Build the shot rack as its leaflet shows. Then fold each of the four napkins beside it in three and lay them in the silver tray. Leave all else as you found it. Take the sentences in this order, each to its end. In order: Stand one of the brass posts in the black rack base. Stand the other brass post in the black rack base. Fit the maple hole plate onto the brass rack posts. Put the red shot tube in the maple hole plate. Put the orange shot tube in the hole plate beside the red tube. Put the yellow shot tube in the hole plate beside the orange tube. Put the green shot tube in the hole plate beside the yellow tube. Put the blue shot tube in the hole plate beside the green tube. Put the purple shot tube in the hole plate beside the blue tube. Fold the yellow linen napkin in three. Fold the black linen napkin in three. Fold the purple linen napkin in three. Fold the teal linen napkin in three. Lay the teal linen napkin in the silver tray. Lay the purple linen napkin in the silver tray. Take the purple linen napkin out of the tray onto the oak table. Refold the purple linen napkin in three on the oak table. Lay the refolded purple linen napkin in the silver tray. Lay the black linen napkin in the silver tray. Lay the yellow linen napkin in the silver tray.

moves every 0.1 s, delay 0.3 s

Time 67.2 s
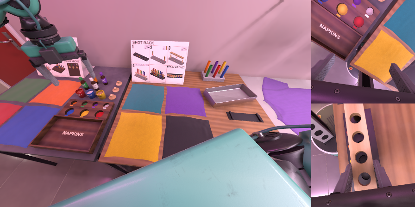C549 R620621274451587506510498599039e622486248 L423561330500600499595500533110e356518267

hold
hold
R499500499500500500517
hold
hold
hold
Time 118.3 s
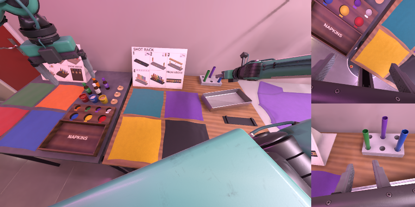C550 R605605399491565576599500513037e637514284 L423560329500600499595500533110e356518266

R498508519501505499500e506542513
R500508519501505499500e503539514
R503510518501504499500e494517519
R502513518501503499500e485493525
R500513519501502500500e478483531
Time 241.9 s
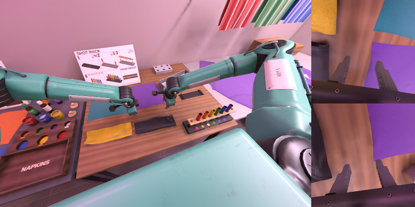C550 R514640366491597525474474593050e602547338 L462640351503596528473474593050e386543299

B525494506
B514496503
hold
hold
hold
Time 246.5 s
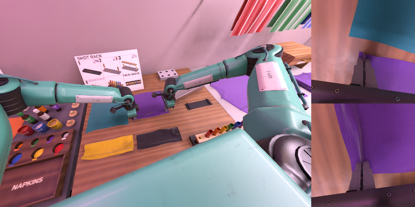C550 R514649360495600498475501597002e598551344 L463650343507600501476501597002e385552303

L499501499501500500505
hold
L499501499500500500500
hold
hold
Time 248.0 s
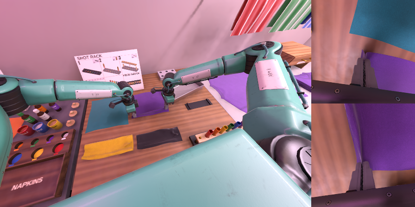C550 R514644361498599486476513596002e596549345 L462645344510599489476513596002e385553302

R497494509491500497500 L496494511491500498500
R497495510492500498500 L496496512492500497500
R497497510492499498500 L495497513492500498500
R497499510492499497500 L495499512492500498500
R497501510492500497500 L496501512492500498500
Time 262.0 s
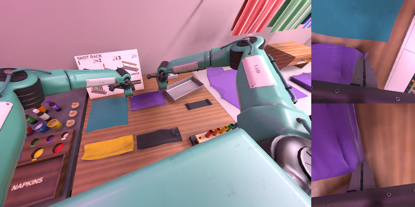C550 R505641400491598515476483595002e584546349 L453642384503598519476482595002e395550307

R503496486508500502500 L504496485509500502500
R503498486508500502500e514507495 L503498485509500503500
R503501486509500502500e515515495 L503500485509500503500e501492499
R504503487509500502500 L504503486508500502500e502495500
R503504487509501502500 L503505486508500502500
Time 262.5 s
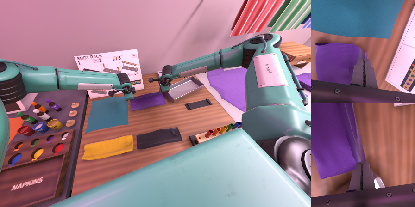C550 R507638394486594532477465591002e592544346 L454638377499593536477465591002e392541304

R502505487508501503500 L502506487508500503500
R502507489507500502500 L502507489508500502500
R502506492507500502500 L502507491507500502500
R501505494505500501500 L501506493505500501500
R500503496503500501500 L501504495503500501500
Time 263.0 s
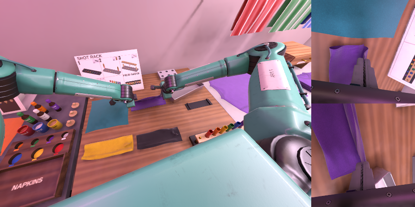C550 R508640387483586547479450584002e599550343 L456640370495586550479450584002e392539304

R500501498502500501500
L500499498501500500500
L499499499
R499499498 L499499499
hold
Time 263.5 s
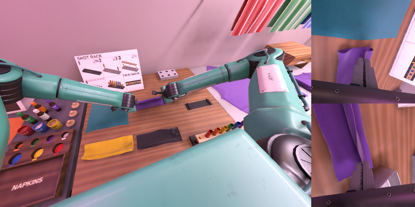C550 R509642385481582554480443580002e601554342 L457643367493582557480443580002e392542305

hold
R500499499
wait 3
R499498499498500499540 L499499499498500500540
R500497499495500498540 L499498499495500499540e502494500
R500496499491500497533 L499495499491500497538
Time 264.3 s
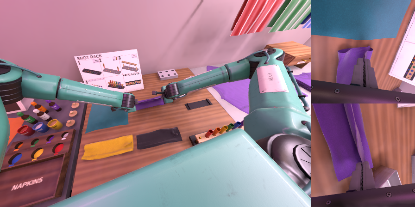C550 R509643384480582554480443580002e601554342 L457643367493582557480442579002e392542305

R500495499488500496500 L499494499488500497500
R499493499487500496500 L500494499487500496500
R499493499488500497500 L500494499488500496500
R499494499490500497500e490490504 L499495499490500497500
R499496498493500498500 L500496498493500498500
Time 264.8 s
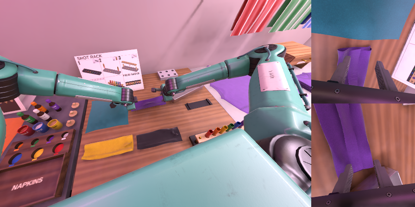C550 R509641385484589543478454586043e599550343 L456642367495588547479453586050e392538304

hold
L499499498499500500500
R500499499 L499499499
hold
R500499499499500500500
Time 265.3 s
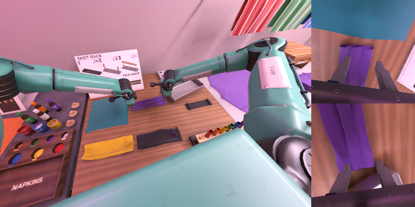C550 R509639384487595529477469592050e596546344 L457640367499595532477469592050e392538304

R500499499497500499500 L499499498498500499500
R500500499495499498500 L500499498494500498500
R499500498491499497500 L500500498490500497500
R500500498487500496500 L500501497488500497500
R500500498485500496500 L499501496486500496500
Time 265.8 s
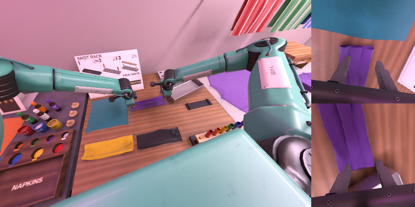C550 R509639385488596527477471593050e596546344 L457640367500595530477470593050e391538304

R500500498485500496500 L500500496484500495500
R500499498485500495500 L500500496484500496500
R500500497484500495500 L501500497484500496500
R500501497484500496500 L500501497484500496500
R500502497485500496500e478507508 L500503496485500496500
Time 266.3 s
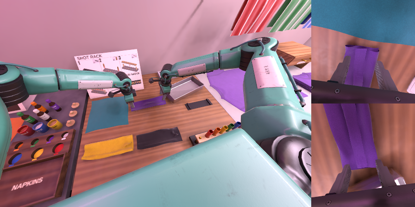C550 R509640384494600504476495597050e591547347 L457641366506600507476495597050e391545305

R500506497487500496500 L500507496488500496500
R499509498490500497500 L500510497490500497500
R500510498494500498500 L500510497494500498500
R501507498497500499500 L500507498497500499500
R500502498
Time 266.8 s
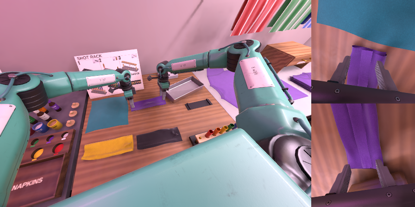C550 R510642383501597475476525594050e581550351 L457642365513597479476524594050e396555307

R499500498
hold
hold
R500499497 L500500497
R501499494 L501499494
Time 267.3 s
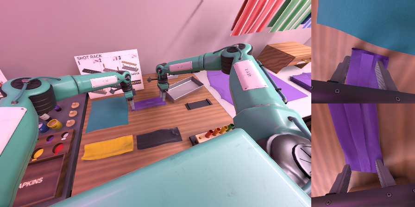C550 R510645383502595469477531592050e578554352 L457646364514595472477531592050e398559308

R502498491 L502498491
R503497489e501500500 L502497489e498496499
R503494488 L502495488e497494499
R503492489 L502492489
R502492489502500500500 L502492489502500500500
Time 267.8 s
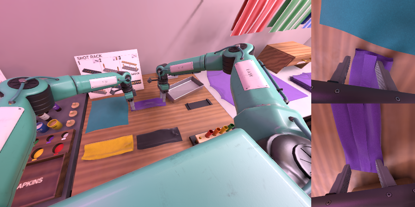C550 R510645381502595469477531592050e580553351 L458646362514595472477530592050e397559308

R502493489504500501500 L503494489504500501500
R503496489505500501500 L502497488505500502500
R503499488506500502500 L503499488506500502500
R502501488507500502500 L503501489507500502500
R502502489507500502500 L502502489507500501500
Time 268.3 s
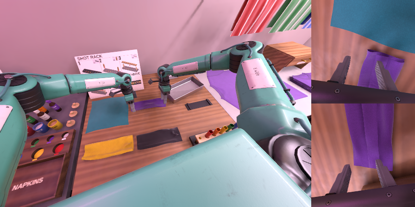C550 R512643375502596473477527593050e585551350 L460643356513596476476526594050e393554306

R502502489507500502500 L502503489507500501500
R502502490507500502500 L502503490507500502500
R502502492505500501500 L502502491505500501500
R501501494504500501500 L501500494504500500500
L500500497
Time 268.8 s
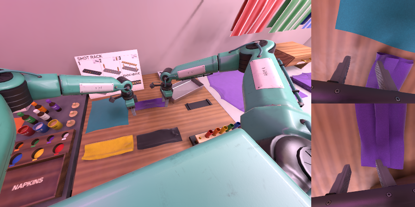C550 R513644369498599485476514596050e592549347 L461645351510599489476513596050e389549304

hold
hold
hold
R499497499 L499497500499500500500
R499495501499500500500 L498494502
R498493504498500499500 L497492505498500500500
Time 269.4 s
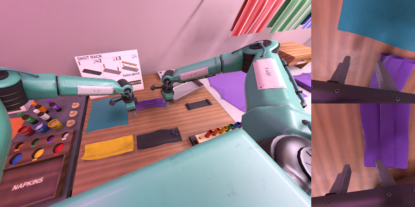C550 R513645368497599490475509597050e594548346 L461646349509599494476509597050e388547304

R497491506497500499500 L497491508497500499500
R497492508496500499500 L496492511496500499500
R497495509496500499500 L495495513495500499500
R497497510496500498500 L495497513495500499500
R496497511496500499500 L495498513496500499500
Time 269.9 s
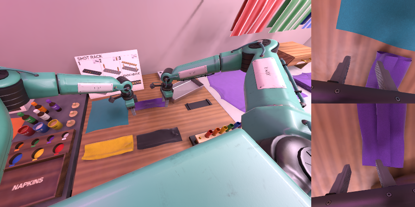C550 R513642370498599487476512596050e593548346 L461643352510599490476512596050e389548304

R496497510496500499500 L494498513497500499500
R497497509496500499500 L494498512497500499500
R497498506496500499500 L496498509497500499500
R498499504 L498498505498500499500
L498499502
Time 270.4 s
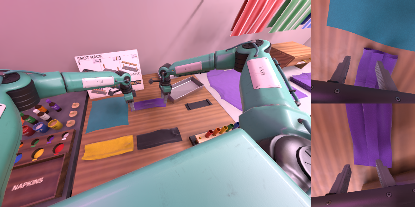C550 R511641376500598479476520595050e588549348 L458641360512598482476521595050e392552306

R499498499500500500500
hold
hold
R501500499500500499500 L499500499
R502501500e493497502 L497501498500500501500
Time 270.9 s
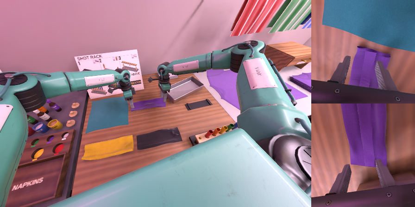C550 R511641378500597475476524594050e585550349 L457641363513597479476524594050e394554307

R503502500501499498500e494498502 L496503497499500503500e507499502
R505503500501499497500 L495504497499501503500
R506504499501499497500 L495504498499501503500
R506505499 L495506497499501503500
R503506499501500499500 L497506497
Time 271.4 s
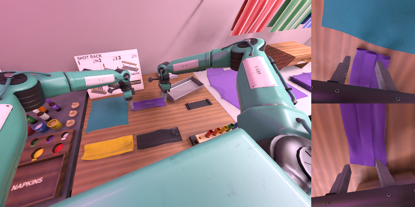C550 R512640378502597475476524594050e584548350 L456641362511597478476524594050e395553307

R502507499 L498506498500500501500
R500507498500500499500 L499507498
R500506497 L499507497
R501503495 L500504495
R502500493 L501500492
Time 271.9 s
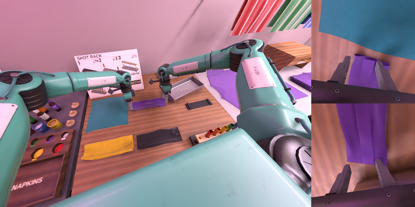C550 R514644378505597477476524594050e584549350 L454645362506597477476524594050e396554308

R502497492499500500500 L502497492499500500500
R501494492498500499500 L502495493498500499500
R500494495498500499500 L501495495498500499500
R500496497 L499496496498500500500
R500497498499500500500
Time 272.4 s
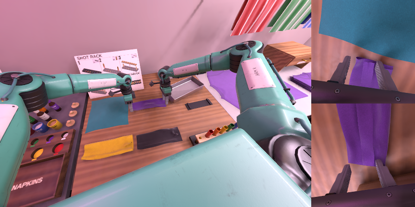C550 R515646376506597476476525594050e585550350 L455647360506597476476525594050e396554307

R500498498
hold
L500499499
hold
hold
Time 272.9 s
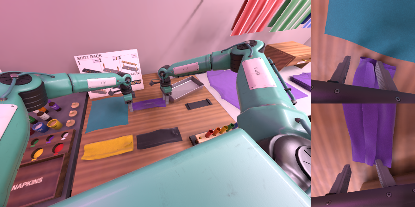C550 R515644375506596473477528593050e585550349 L455645358506596473476527593050e395554307

R500498497 L500498497
R500498496 L501498496
R499497494 L503497494
R499497491 L504497493501500500500
R499497490501500500500 L504497492502500500500
R500498490502500500500 L504498491502500500500
R500499490503500501500 L504500491503500500500
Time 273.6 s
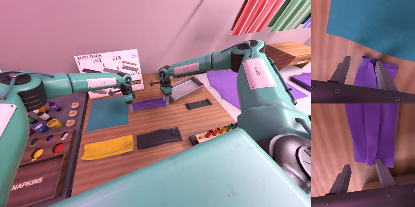C550 R515644374507596473476528593050e586550349 L456645357506596473476527593050e395553307

R500500490504500501500 L504501491503500501500
R500500490504500501500 L503501491504500501500
R500501491505500501500 L503500492505500501500
R500501491505500501500 L503500492505500501500
R500500492504500502500e504496498 L503501493504500501500
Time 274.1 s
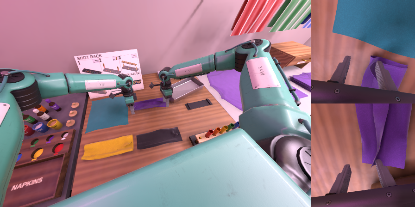C550 R515644369506597477476524594050e589548348 L458645354506597477476524594050e393551306

R500500494503500501500 L502501494503500501500
R500500495502500500500 L501500495502500501500
R500499497501500500500
R500499498 L500499499501500500500
hold
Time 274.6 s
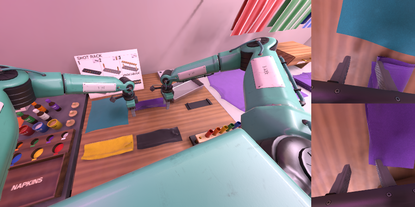C550 R515644365504599485476515596050e591546347 L460645350504599485476515596050e392548306

hold
hold
R498492497501500502485 L498493497501500499485
R495485495502501503500 L495486495503500498500
R486480491503501504500 L487480491505500498500e482484489
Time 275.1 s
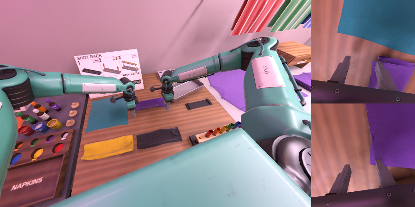C550 R515645365504599486476514596050e592546346 L460645350503599487476514596050e392547306

R476480487503501504500 L478480488505501498500e476481484
R467485485503501503500 L469485486504501498500
R462492484503501501500 L464492485
R460496483 L462496485502500500500
R460498484501500501500 L462498486
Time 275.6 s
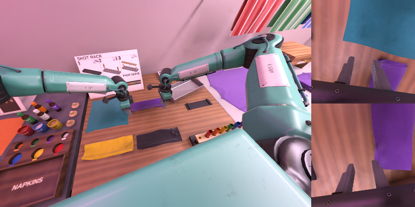C550 R509638362498599490476509597035e592544346 L455639347506600493477509597035e384541301

R461498484502501501500e460499510 L462498485502501500500
R461498483e459496508 L462498484
R461499483502500500500 L461498484501501500500
R461499484 L461499485502500500500e477497473
R460498484502501501500 L462498486502500500500e478498473
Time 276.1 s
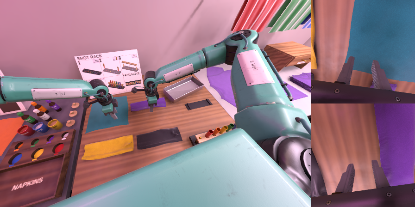C550 R486636353496600494478505597035e575542352 L432637339507600497478504597035e367538288

R461499484 L462499485501501501500e479500472
R461500484501501501500 L462500485501501501500e478507470
R462502484501501501500 L463502486e476517467
R464506486 L465507487501500500500
R468511488 L469511489
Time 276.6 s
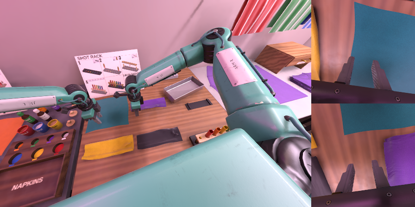C550 R464635345496600497479502598035e553541355 L411636332507600500479501598035e354536272

R477512492 L478511492
R486510495 L487509496
R494505498 L495505498
hold
hold
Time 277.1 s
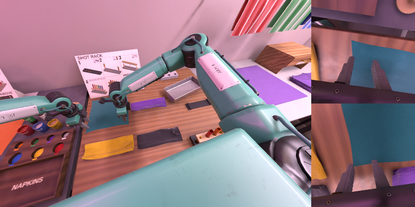C550 R447640340495600498479501598035e535546354 L395641327507600501479500598035e344543257

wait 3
R502499500 L502499500
hold
L502498500
hold
hold
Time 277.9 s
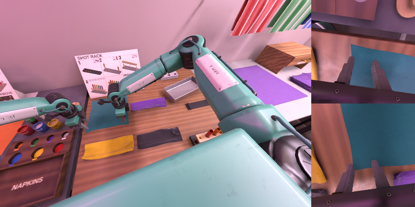C550 R446641340495600498479501598035e533547354 L394642327507600501479500598035e344544257

R502502499 L501502499
R502505499 L501505499
R502508500 L501508498
R502510500 L501510498
R502512500 L501512499
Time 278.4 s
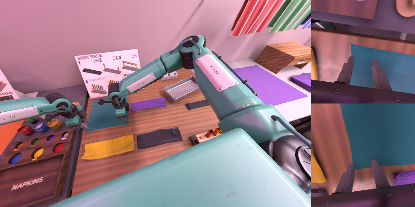C550 R446641340495600498479501598035e533547354 L394642327507600501479500598035e344544257

R501512499 L501512499e500512503
R501509499 L501509499e499514501
R501505500 L501506499e499512500
R502502500
L501502499
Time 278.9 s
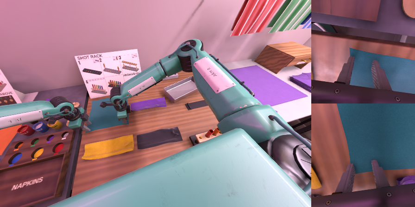C550 R447648340495600498479501598035e532551354 L394648326507600501479500598035e344548258

hold
hold
R501502500500500500496 L501502499500500500496
hold
R502502499500500500496 L501502499500500500496
hold
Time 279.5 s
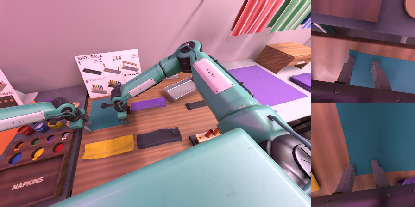C550 R446649340495600498479501598035e531552354 L394649327507600501479500598035e343550258

R502501499499500499496 L501502499500500500496
hold
R502501499499500500496 L501502499500500500496
hold
R502501499500500500496 L501502499500500500496
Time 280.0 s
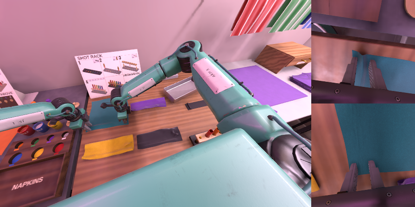C550 R446649340495600499479500598023e531552354 L394649327507600501479500598023e343550258

hold
R501501499500500500496 L501502499500500500496
hold
R502501499499500500497 L501502499500500500497
hold
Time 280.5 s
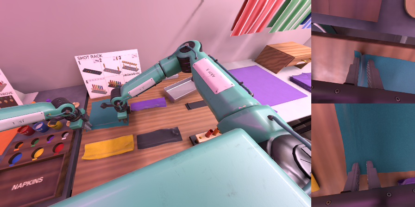C550 R446649340495600499479500598015e531552354 L394649327507600501479500598016e343550258

R501501499500500500497 L501502499500500500497
hold
L501502499500500500497
hold
hold
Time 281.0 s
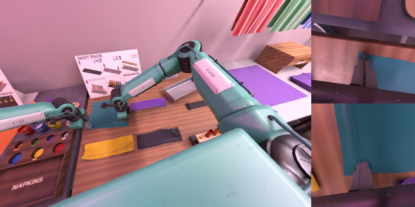C550 R446649340495600499479500598000e531552354 L394649327507600501479500598002e343550258

L501502499500500500505
hold
hold
hold
hold
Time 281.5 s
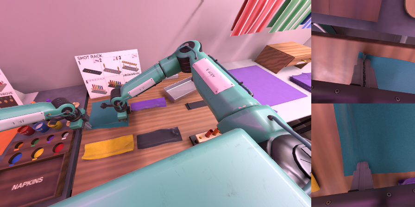C550 R446649340495600499479500598000e531552354 L394649327507600501479500598002e343550258

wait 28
R502497500
R502494500
R501494500
hold
hold
hold
R501498495501500500536
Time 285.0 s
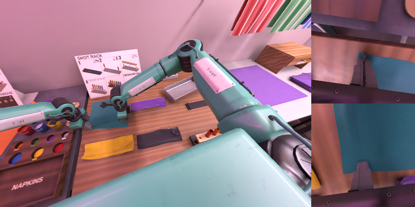C550 R447647340495600499479500598000e532551354 L394649327507600501479500598002e343550258

R501497491
R501497490
R502498492
hold
R502500499
hold
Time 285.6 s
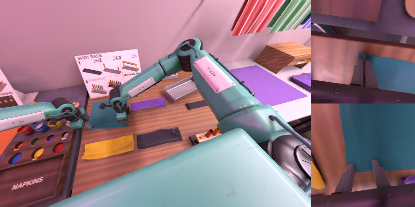C550 R447646337495600500479499598036e531550354 L394649327507600501479500598002e343550258

hold
R500501499
R500503499
R500505499
R501505500
R501504500
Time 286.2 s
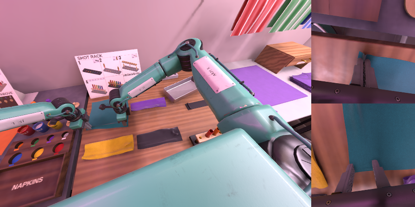C550 R447647336495600499479500598036e531550354 L394649327507600501479500598002e343550258

R501503500
hold
hold
R501502500500500500496
hold
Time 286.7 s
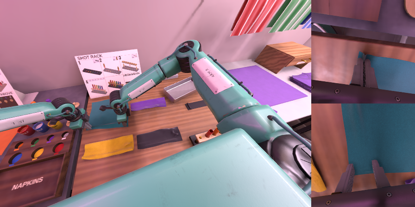C550 R447649336495600500479499598036e530551354 L394650327507600501479500598002e343550258

R501502499499500500496
hold
R501502499500500500496
hold
R501502499499500500496
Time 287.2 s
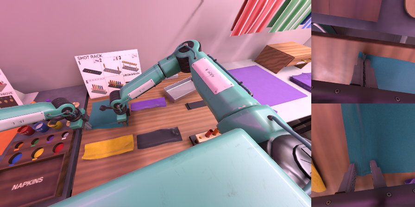C550 R446649337495600500480499598028e530551354 L394649327507600501479500598002e343550258

hold
R501502499500499501496
hold
R502502499499500500496
hold
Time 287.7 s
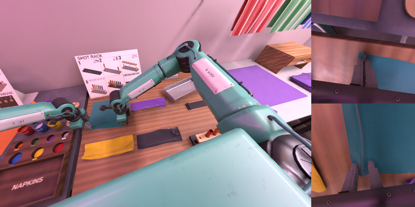C550 R446649337495600500480499598016e530551354 L394649327507600501479500598002e343550258

R501502499500500500497
R501502499500500500500
R502502499500500500497
hold
R501502499500500500497
